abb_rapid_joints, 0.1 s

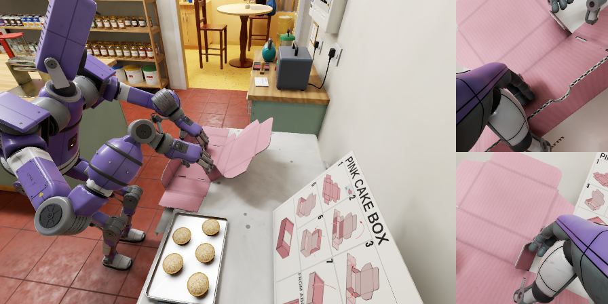R joints 94 40 -45 113 43 -84 61, 599 -110 71, 15 27 -95, 99 -7 14, 63, tips 15 8 124, 22 85 125, 4 86 125, -12 87 122. L joints 88 26 -48 118 34 -100 48, 538 48 15, 4 -1 -100, -98 20 -4, 67, tips 15 -4 124, 21 -86 125, 4 -85 124, -12 -80 122. Torso joints 295. Base. Camera 778 -663 593, -10 77 -63, 99 13 0
T_ROB_R: MoveAbsJ [94.2,39.5,-45.4,112.9,43.0,-84.3,61.3], vmax, fine, tool0;
T_ROB_R: g_MoveTo 62.6;
T_ROB_R: Set_thumb [15.3,7.9,124.4];
T_ROB_R: Set_index [21.6,85.5,125.4];
T_ROB_R: Set_middle [4.1,85.5,125.0];
T_ROB_R: Set_ring [-12.3,86.6,121.7];
T_ROB_L: MoveAbsJ [88.4,26.3,-47.9,117.6,34.1,-99.8,47.6], vmax, fine, tool0;
T_ROB_L: g_MoveTo 66.5;
T_ROB_L: Set_thumb [14.9,-3.8,124.3];
T_ROB_L: Set_index [20.7,-85.7,124.9];
T_ROB_L: Set_middle [4.0,-84.9,124.3];
T_ROB_L: Set_ring [-12.4,-80.2,121.6];
Set_torso [294.7];
Set_base [0.0,0.0,0.0];

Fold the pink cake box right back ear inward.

T_ROB_R: MoveAbsJ [95.5,43.9,-40.4,117.6,50.2,-84.2,57.1], vmax, fine, tool0;
T_ROB_R: g_MoveTo 62.9;
T_ROB_R: Set_thumb [15.4,7.7,124.4];
T_ROB_R: Set_index [21.5,85.8,125.4];
T_ROB_R: Set_ring [-12.4,86.1,121.7];
T_ROB_L: MoveAbsJ [87.9,26.0,-48.5,116.0,34.8,-99.9,47.3], vmax, fine, tool0;
T_ROB_L: g_MoveTo 62.4;
T_ROB_L: Set_thumb [15.3,-8.4,124.7];
T_ROB_L: Set_index [20.7,-83.1,125.5];
T_ROB_L: Set_middle [4.1,-84.9,125.7];
Set_base [0.0,-0.2,0.0];
